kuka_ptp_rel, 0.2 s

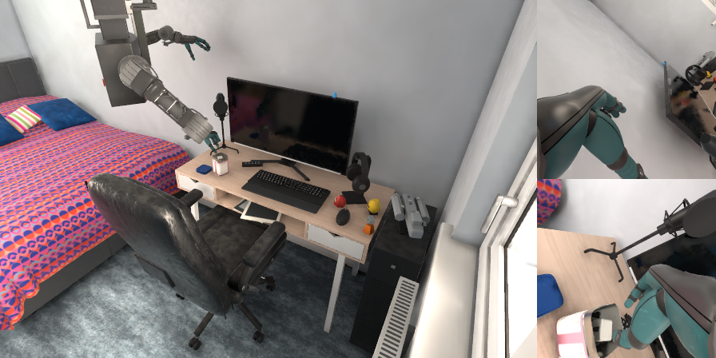R joints 46 41 -100 114 -6 -50 42, 392 -54 160, 37 -17 -92, 52 86 5, 24, tips 14 19 124, 15 73 125, 6 43 68, -10 42 60. L joints -60 70 76 139 90 -38 -10, 440 320 605, 54 -13 -83, -64 57 -51, 96, tips 15 12 123, 21 -106 124, 4 -106 125, -13 -107 122. Torso joints 598. Base. Camera -10 -1678 1023, 35 76 -55, 91 -41 1

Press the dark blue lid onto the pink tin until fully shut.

R: PTP_REL {A1 -2.56, A2 -1.33, A3 1.95, A4 0.47, A5 1.83, A6 -2.41, A7 4.06}
R: GRIP(23.0)
R: SET_middle({middle_x 0.0, middle_y 0.3, middle_z 2.0})
R: SET_ring({ring_x 0.0, ring_y -0.9, ring_z 3.1})
